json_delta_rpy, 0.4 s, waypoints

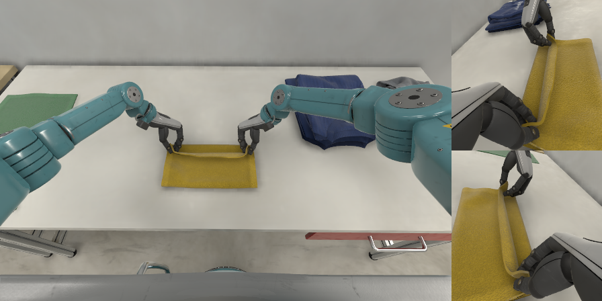R 515 -73 843, -40 1 -91, 63 73 -27, 4, tips 15 37 125, 21 55 126, 4 56 126. L 518 175 843, -41 0 -91, -62 74 27, 3, tips 16 -38 124, 21 -56 125, 4 -56 125. Base. Head 0 56. Camera 114 0 1432, 56 0 -83, 0 -100 0

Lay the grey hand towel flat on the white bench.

{"right": {"position": {"x": 3.8, "y": 0.3, "z": -1.1}, "rotation": {"roll": -1.7, "pitch": -3.1, "yaw": -3.7}, "grip": 0.14, "thumb": {"thumb_x": -0.4, "thumb_y": -4.7, "thumb_z": -0.9}, "index": {"index_x": 0.0, "index_y": 6.4, "index_z": -0.8}, "middle": {"middle_x": 0.0, "middle_y": 4.9, "middle_z": -0.8}}, "left": {"position": {"x": 3.2, "y": -0.4, "z": -1.5}, "rotation": {"roll": 1.6, "pitch": -3.1, "yaw": 3.5}, "grip": 0.14, "thumb": {"thumb_x": -0.9, "thumb_y": 5.3, "thumb_z": 0.0}, "index": {"index_x": -0.2, "index_y": -4.9, "index_z": -0.1}, "middle": {"middle_x": 0.0, "middle_y": -5.2, "middle_z": 0.3}}, "base": {"forward": -0.3, "left": 0.0, "turn_left": 0.0}}
